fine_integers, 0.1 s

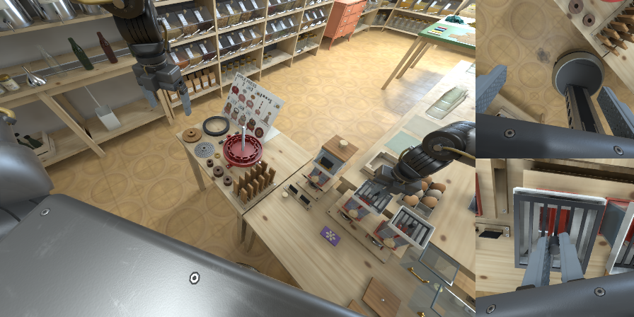R 562 -368 242, 0 0 -100, -21 -98 0, 13. L 471 361 509, 0 0 -100, 0 -100 0, 110. Base. Camera 120 24 833, 57 20 -80, 33 -94 0
56192,-36835,24201,-31206,3309,-70,1274,47122,36141,50864,31413,13,-10,11000,0,0,0

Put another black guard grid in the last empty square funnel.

56087,-36873,22664,-31212,3316,-50,838,47141,36144,50853,31413,11,-12,11000,5,-1,-2
